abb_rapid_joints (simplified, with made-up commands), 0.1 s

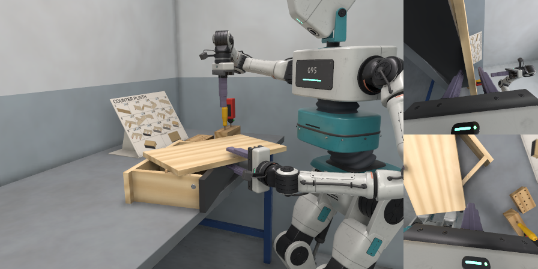R joints 106 66 -80 119 -72 108 -124, 359 -291 248, 0 0 -100, 0 -100 0, 0. L joints 20 40 -44 99 136 -39 -4, 446 -1 108, 21 -98 0, 0 0 100, 46. Torso joints 321. Base. Camera 846 972 420, -29 -93 -21, -95 30 -3
T_ROB_R: MoveAbsJ [106.0,66.2,-80.0,119.2,-71.7,108.0,-123.6], v10, fine, tool0;
T_ROB_R: g_MoveTo 0.0;
T_ROB_L: MoveAbsJ [20.5,39.6,-43.8,98.8,135.7,-39.2,-4.3], v10, fine, tool0;
T_ROB_L: g_MoveTo 46.3;
Set_torso [321.0];
Set_base [0.0,0.0,0.0];

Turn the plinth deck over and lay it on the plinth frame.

T_ROB_R: g_MoveTo 0.2;
T_ROB_L: g_MoveTo 6.3;
